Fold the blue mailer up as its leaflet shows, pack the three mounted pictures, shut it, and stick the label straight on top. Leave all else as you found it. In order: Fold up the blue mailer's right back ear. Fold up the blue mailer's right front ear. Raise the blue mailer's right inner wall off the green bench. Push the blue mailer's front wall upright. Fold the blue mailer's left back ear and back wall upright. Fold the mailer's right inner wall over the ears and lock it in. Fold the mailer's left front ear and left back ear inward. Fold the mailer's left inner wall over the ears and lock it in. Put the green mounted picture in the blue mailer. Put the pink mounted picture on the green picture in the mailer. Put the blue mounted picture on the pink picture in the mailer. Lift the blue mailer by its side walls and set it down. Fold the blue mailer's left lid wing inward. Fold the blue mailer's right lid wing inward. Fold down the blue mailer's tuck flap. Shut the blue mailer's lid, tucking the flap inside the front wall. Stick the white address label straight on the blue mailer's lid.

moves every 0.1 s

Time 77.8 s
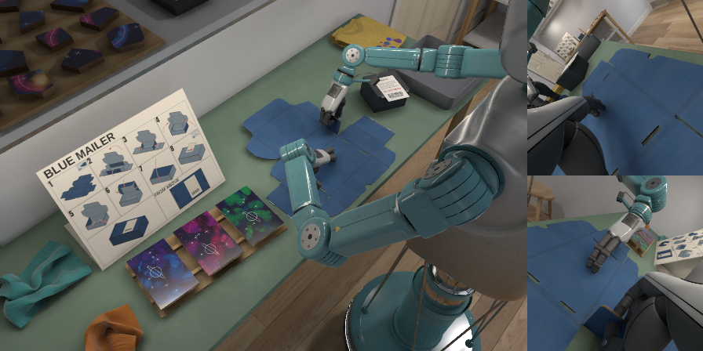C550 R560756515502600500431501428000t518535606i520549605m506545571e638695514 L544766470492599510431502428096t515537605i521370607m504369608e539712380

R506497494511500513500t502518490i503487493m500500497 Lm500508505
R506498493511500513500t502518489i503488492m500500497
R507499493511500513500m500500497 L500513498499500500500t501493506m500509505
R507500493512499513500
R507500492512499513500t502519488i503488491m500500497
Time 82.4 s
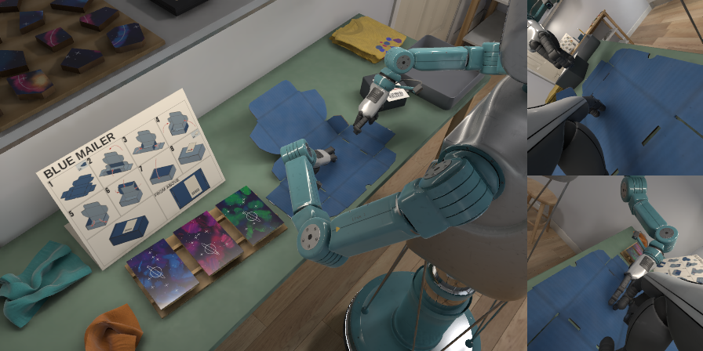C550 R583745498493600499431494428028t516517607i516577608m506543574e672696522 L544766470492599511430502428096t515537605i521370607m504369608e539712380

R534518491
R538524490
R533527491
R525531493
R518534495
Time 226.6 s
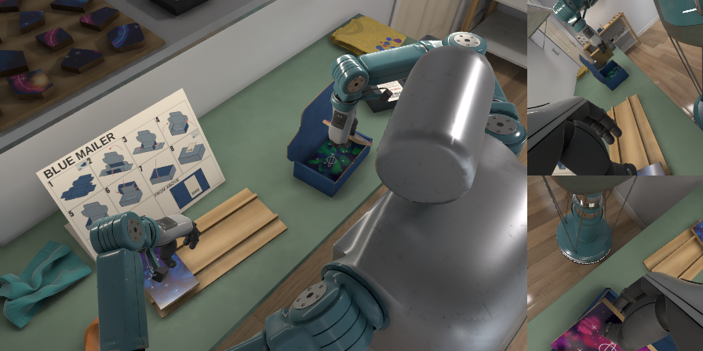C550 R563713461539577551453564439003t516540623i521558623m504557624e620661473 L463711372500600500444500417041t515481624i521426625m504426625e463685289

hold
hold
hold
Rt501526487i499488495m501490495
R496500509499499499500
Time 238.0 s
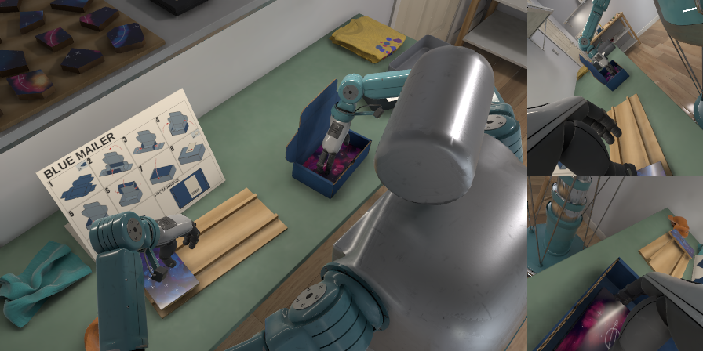C550 R559750476515597520441524423096t515490623i521601626m504606625e628675469 L463711374499600501443501418041t515481624i521426625m504426625e463685290

R501487501t500516501i500491500m500487500 L499506524504505503500
R501485501499500501500t500512500m500489500 L500506524504505503500
R504472501495500504500t500510500i500492499m500489500 L500506524504505504500
R509460498492499506500t500512500i500491500m500488500 L500506523504505504500
R513459485494495503500t500514500i500490500m500488500e520482498 L500506523504505503500
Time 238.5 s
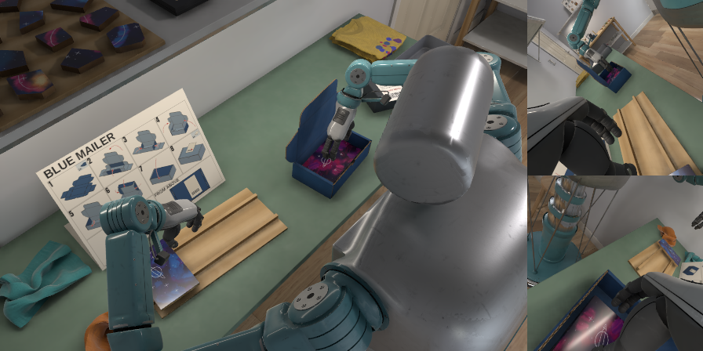C550 R561737476509599514441517421059t515512625i521586626m504586626e634670469 L462715387494599508435502424041t515481624i521426625m504426625e462690302

R514463470499490500500i501489500m500488500 L499506523504505503500
R511467462502488499500t500509500i501489500m500488500 L499506523504505503500
R506472459503487498500t500502500i500488500m500493500 L499506523505505504500
R489483456507485497500t500503500i500494500m500494500 L500506524505505504500
R472494452510484497500t500502499i500497499m500498499 L499506524504504503500
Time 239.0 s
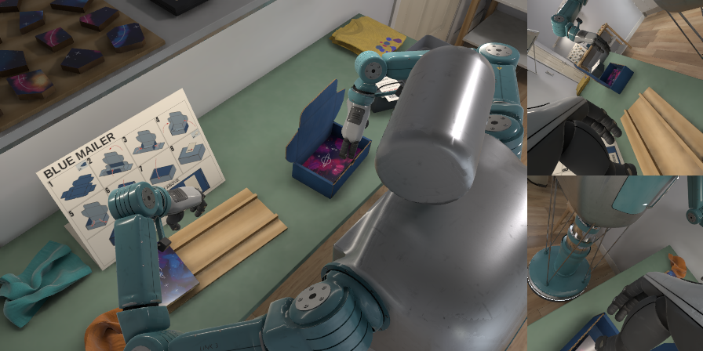C550 R564721456508598521460522411032t515523625i521570626m504571626e637665469 L462718400489598517428504431041t515481624i521426625m504426625e463693312

R464500449511484498500t501512497i500493498m500495499e442507511 L498506523504504503500
R463500449512484498500t500502500i500497500m500499500e434505508 L499506523504505503500
R464500450512484498500t501507498i500494499m500497499e426505501 L500506523504505504500
R465500450511484498500t500495502i500503501m500501501e423504493 L499507523504505504500
R465500449511484498500t500496501e421501484 L499507523504505503500
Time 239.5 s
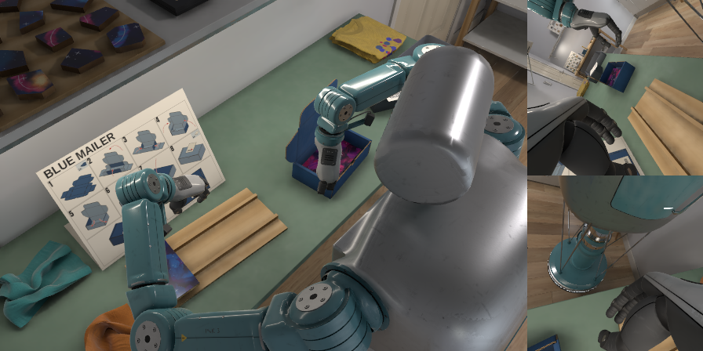C550 R544721431503590543489543411021t516530623i521565625m504567625e600668472 L462721413486596525422504438041t515481624i521426625m504426625e465694323

R464501450512484499500m500501501 L499506522504504503500
R463503453511484500500 L499507522504504503500
R462506458511485500500t500499500 L499508521504505503500
R461511465510485502500 L499511518503504503500
R459515470509484504500 L499516513502502502500
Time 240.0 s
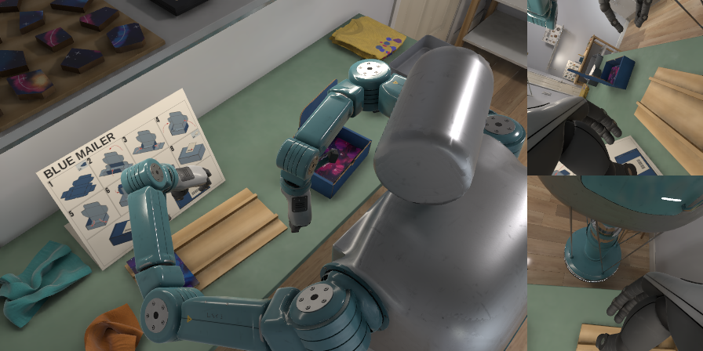C550 R523723408489579561513562423028t515526624i521568626m504568626e564668454 L461726425483593532417504445041t515481624i521426625m504426625e467694333

R458517473509484504500 L498520509
R457517474509484504500e471514458 L497523506
R457517474509484505500e478526456 L497524505
R458518474509484505500e483530455 L498523505
R458518474509484504500e486528453 L499514503
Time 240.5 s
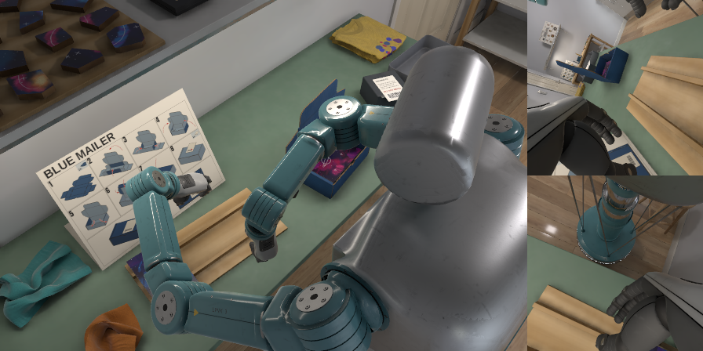C550 R499732395465566567529575441028t515526624i521568626m504568626e548677431 L460738428483593533416504446041t515481624i521426625m504426625e471697336

R460516477508485504500e490524454
R475510485505490503500e496514472
R492504495502496502500e500505491
hold
hold
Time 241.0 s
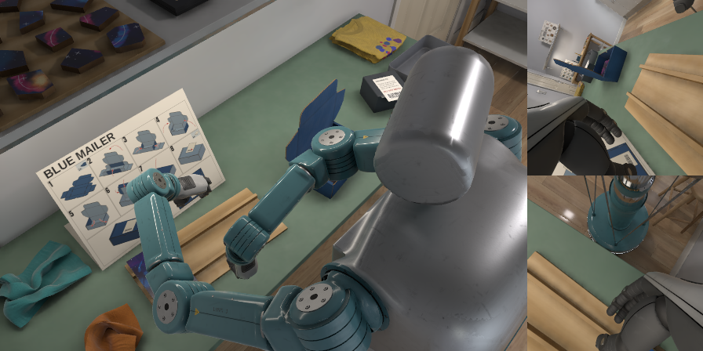C550 R487736388454559566534581452028t515526624i521568626m504568626e545683418 L460739429483593533416504445041t515481624i521426625m504426625e471697337

hold
hold
hold
R500501500
hold
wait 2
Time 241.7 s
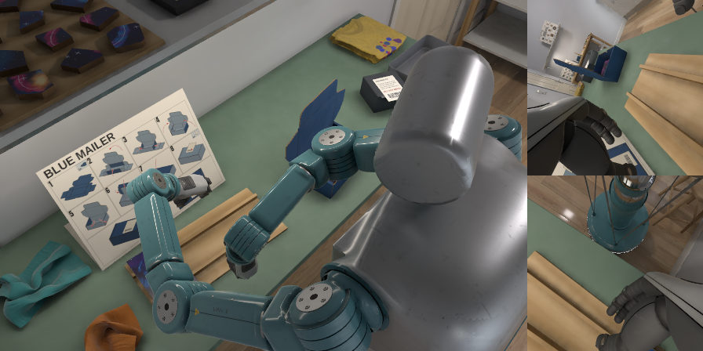C550 R487736388453559566534581452028t515526624i521568626m504568626e545683418 L460739429483593533416504445041t515481624i521426625m504426625e471697337

B502501505
B507504519
L499501500 B514508537
B519512550
B521513555
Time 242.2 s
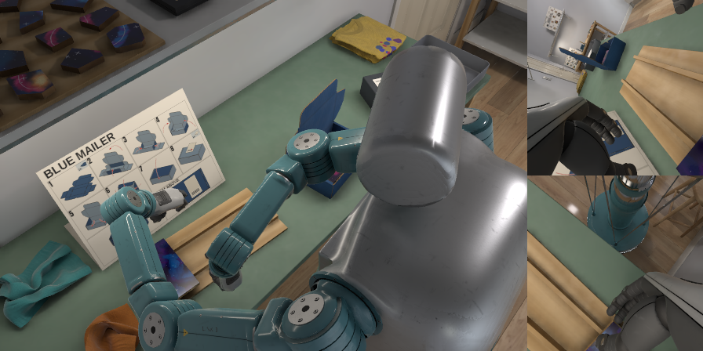C550 R475737378446559560539581456028t515526624i521568626m504568626e532683415 L443739415479593531424504436041t515481624i521426625m504426625e466697327

B519512552
B515510541
B508506523
hold
hold
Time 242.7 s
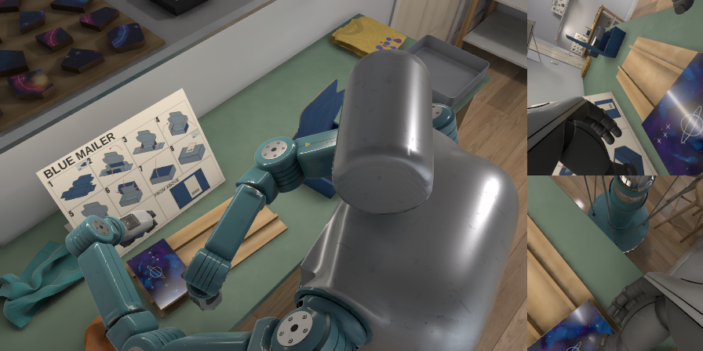C550 R466737368440559554544581461028t515526624i521568626m504568626e516683410 L430739401476593529431504428041t515481624i521426625m504426625e461697314

hold
hold
hold
hold
hold
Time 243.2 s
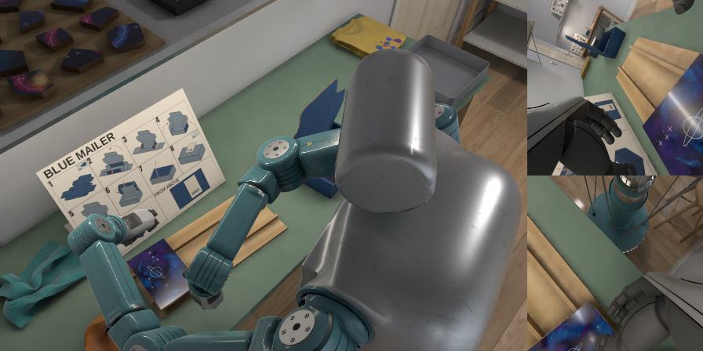C550 R466736368440559554543581460028t515526624i521568626m504568626e516683410 L430739401476593528430504428041t515481624i521426625m504426625e462697314

R499512502501500501500e504510498 L498510502
R497524503502500502500e508519495 L497520504
R497529504502500502500e510523493 L497524505
R497528503502500502500e511522493 L497522505
R498528503502500503500e512521492 L496522504
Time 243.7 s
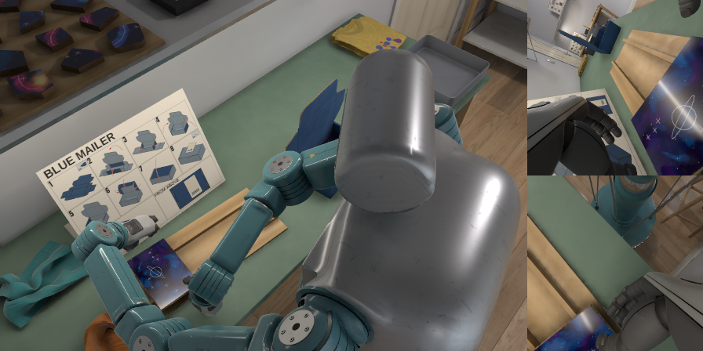C550 R465749370438555556541584463028t515526624i521568626m504568626e520692407 L429749404476593528430504428041t515481624i521426625m504426625e463699319

R498526503502500503500e511518492 L496522504500501500500
R498518504e507511495 L498519502
R498510503e503505498 L500515500
R498506502e502504499 L502509498
R498505502e503505498 L504504495
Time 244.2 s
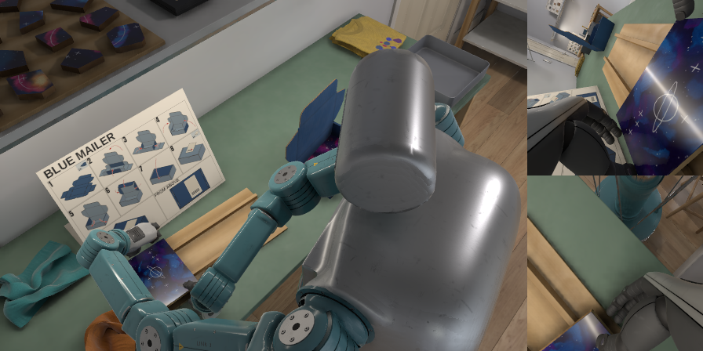C550 R463756371437553557539585464028t515526624i521568626m504568626e523697405 L429757404477593529430504429041t515481624i521426625m504426625e465699323

L506502492
Rm500501500 L507500491
L508501491
Rm500502500 L508500491
L508500490
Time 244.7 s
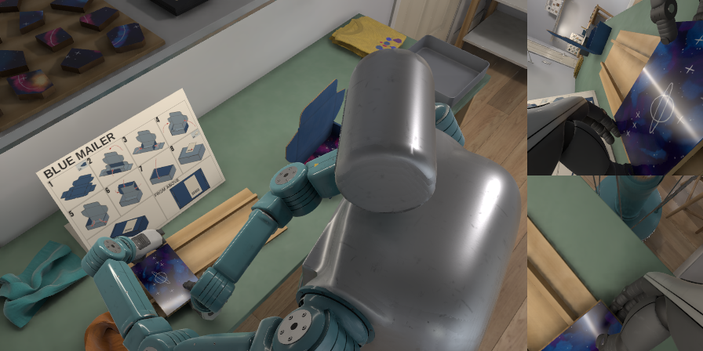C550 R463757371437553557539585464027t515526624i521568626m504567625e524698405 L432757399476593529430504429041t515481624i521426625m504426625e466703315

Rm500503500 L507500491
L505501494
hold
Rm500504501 L500500500
hold
Rt500503500i500497500m500500501 L500499500
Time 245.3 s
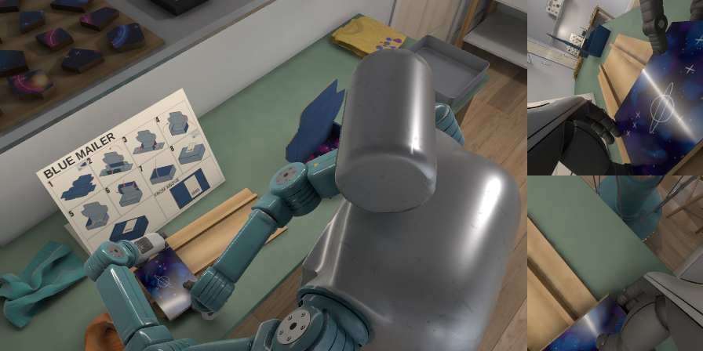C550 R463757371437553557539585464027t515526624i521568626m504567625e524698405 L434757397476593529430504429041t515481624i521426625m504426625e467705311

Rt500505500i500494500m500497501 L499494501
Rt500505500m500496501 L498488501
Rt500504500i500501500m500495500 L498484502
Rt500504500m500494500 L498483501
Rt500504500m500494500 L496480497
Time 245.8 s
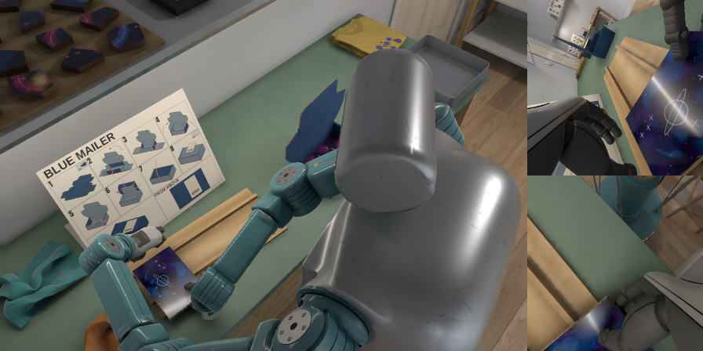C550 R463757372437553557539585464016t515532624i521567626m504561626e524698405 L433750397476593529430504429041t515481624i521426625m504426625e465703311

Rt500504500m500500499 L494476492
R500500500t500504500 L493475489
Rt500504500m500502500 L493475489
Rt500504500 L492475489
Rt500504500 L493475489
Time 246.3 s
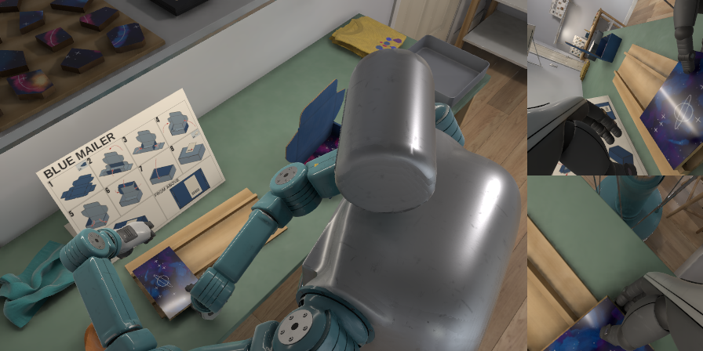C550 R463757372437553557539585464013t515538625i521567626m504563626e524698405 L429736392476593529430504429041t515481624i521426625m504426625e462699306

Rt500505500 L493475488
R500498500t500505498i500495499m500496498 L493475489
R498489502502500502500t501516493i499487496m500492496 L494479492
R496479504503501503500t503527486i499480493m501487494 L496484494500500500500
R496471504503501503500t504528485i499482493 L496486495
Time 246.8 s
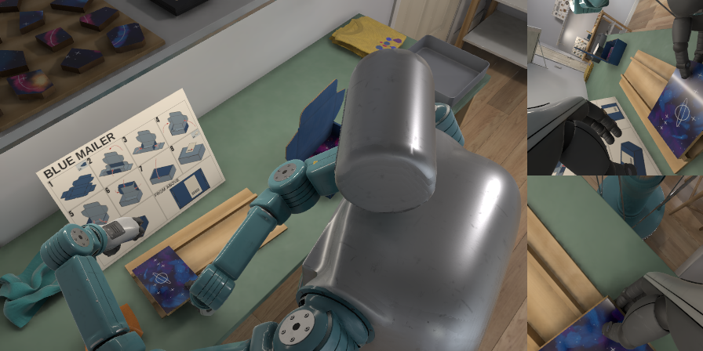C550 R462751373436549559536587466004t516542623i521561624m504561625e523697406 L426725387476593529430504429041t515481624i521426625m504426625e459694302

R496467504i499484494m501488495 L497487495
R497462503500500500500 L497486496
R499458503498502499500t503526487e489480510 L497486495
R511462506497511497500m500490496e488475513 L497486495
R524469510496521496500e489475515 L497487495
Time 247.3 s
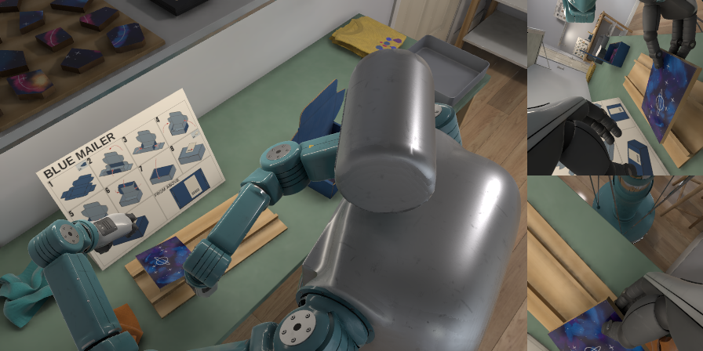C550 R465731375444553564534585460003t517542623i520561624m504559624e518688411 L424718384476593529430504429041t515481624i521426625m504426625e457691301

R530473512495526496500e491476517 L497486495
R531476514495527497500e494477519 L499486494500499500500
R529482517494528498500e497481524 L509491490498496497500
R526488520493528499500e501485529 L519496485496493494500
R524491522492527499500t501527486m500492497e504487533 L524498482495492493500
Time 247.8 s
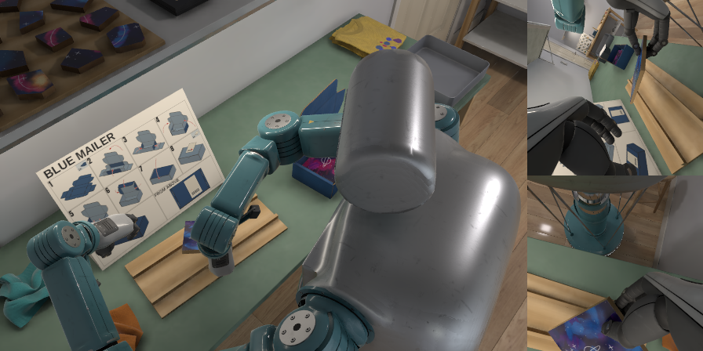C550 R482721385480562576512578439003t517542623i520561624m504559624e516677423 L429713378479595524436505424041t515481624i521426625m504426625e456690296

R524491522492527500500e507486535 L525498482494492493500
R524492522492527500500e509485536 L525499482494492493500
R524492523492527500500e512483538 L524498482495492493500e504498478
R524492523492527499500e516481540 L524498482495492493500
R524491523492527499500e520487539 L525498482494491493500
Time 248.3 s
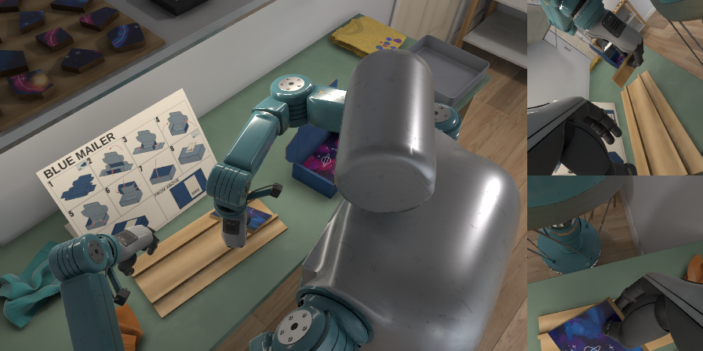C550 R496717396515573566479568430003t516542623i520561624m503559624e522668443 L443712368488599511449503414041t515481624i521426625m504426625e459690284

R524491524492527500500e525496538 L525498481494491493500
R523492522492525500500 L524498481495492493500
R514495514495516499500 L524498482495492492500
L523499483495492493500
R500500500 L514499489497495496500
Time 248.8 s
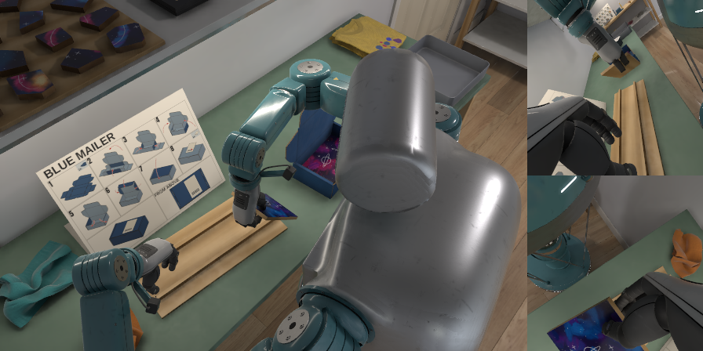C550 R505714403533579552458561433003t516542623i520561624m503559624e532668457 L456711358499600500463500407041t515481624i521426625m504426625e462689274

hold
hold
hold
hold
Rt500526486 B497495499
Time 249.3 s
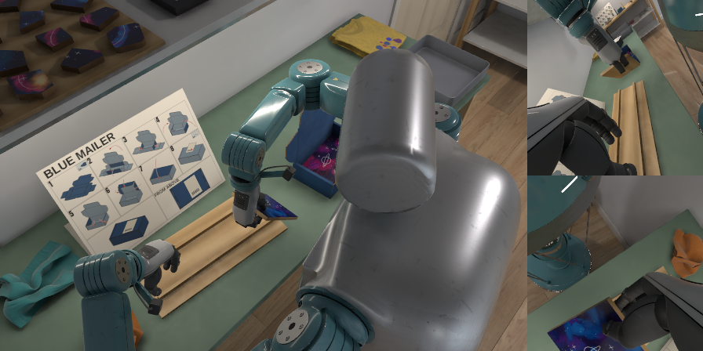C550 R505714403533579552459562433003t516542623i520561624m503559624e532668457 L456711358500600500463500407041t515481624i521426625m504426625e462688273

B494486497
B489476496
B485467495
B481459493
L501500500 B478453492
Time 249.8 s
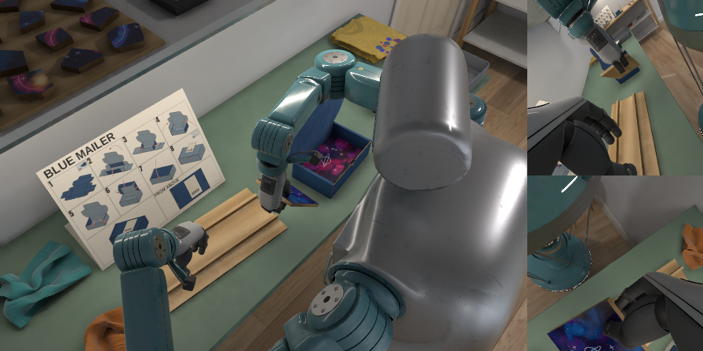C550 R522714414534579552457562434003t515542623i520561624m503560624e547668466 L472711370500600500461500408041t515481624i521426625m504426625e474688283

B476448491
B474444490
B473441490
B473440490
B473441490
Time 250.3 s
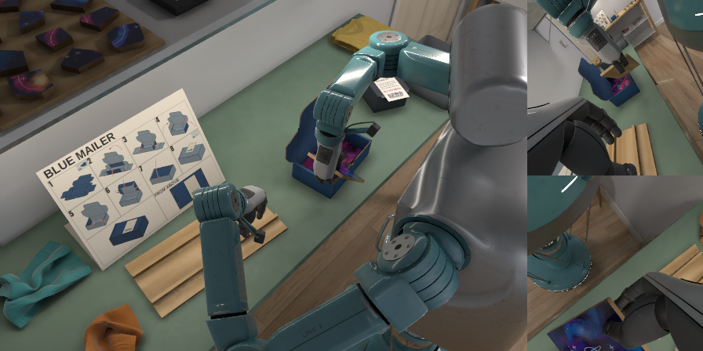C550 R554714436536579550455562435003t515542623i520561624m503560624e581668486 L503711394500600500458500409041t515481624i521426625m504426625e501688306

B474444490
B476448491
B478454492
B481460493
B485468494
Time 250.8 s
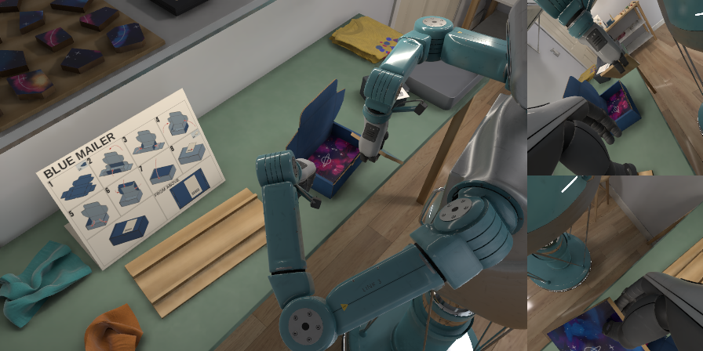C550 R582714452537579549453561437003t515542623i520561624m503560624e611668502 L529711411499600500455500411041t515481624i521426625m504426625e526688325

B490476496
B494486497
hold
hold
hold
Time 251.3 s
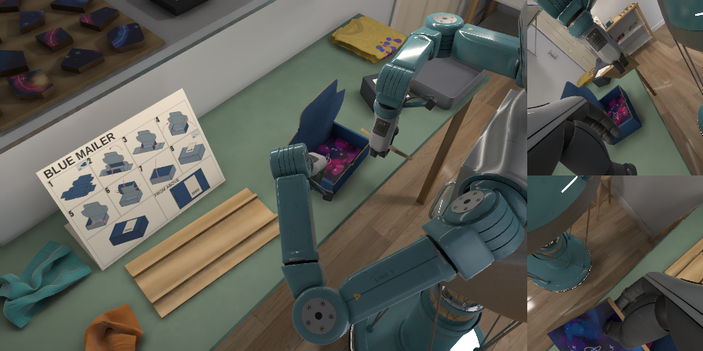C550 R586714455538579549452562437003t515542623i520561624m503560624e619668506 L533711414500600500454500411041t515481624i521426625m504426625e532688330

hold
hold
hold
hold
R484497509501497500500t499526486
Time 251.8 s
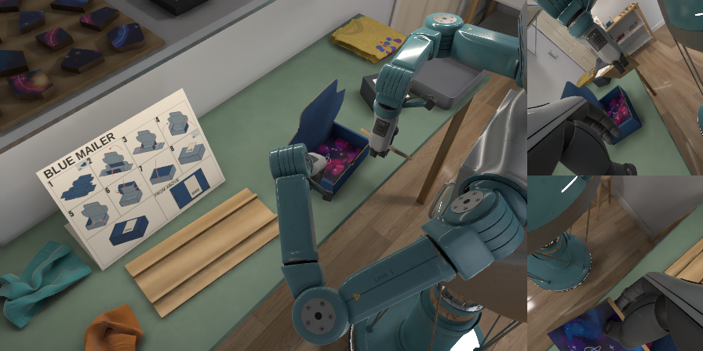C550 R586714455537579549453562437003t515542623i520561624m503560624e619668506 L533711415500600500454500411041t515481624i521426625m504426625e532688329

R468495519502494501500
R461494522502493501500
R462494522502493501500
R462493522502493501500
R464495521502493501500
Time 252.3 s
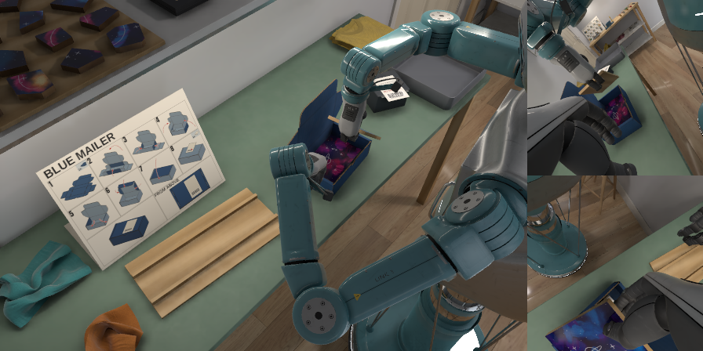C550 R565711468530577556460563434003t514542623i520561624m503560625e614664502 L534711415499600500454500411041t515481624i521426625m504426625e532688329

R472505515503495500500
R482516509504497499500
R490525503504499499500
R495528501504499499500
R498529499504499498500
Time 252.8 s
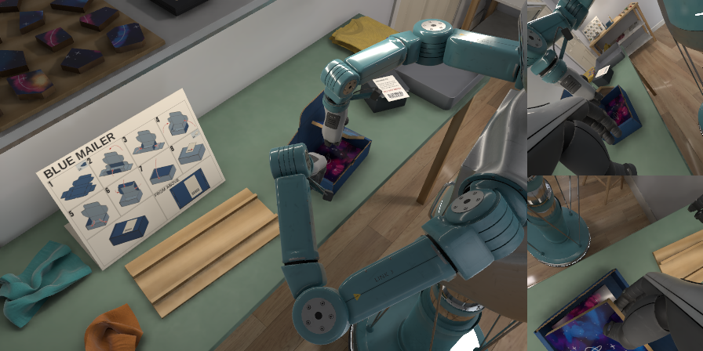C550 R558721472530573562465569436003t514542623i520560624m503560625e610667496 L533711415500600500454500411041t515481624i521426625m504426625e532688329

R498527498504500497500
R499527499505500497500
R499525499505500497500e494508488
R500515499
hold
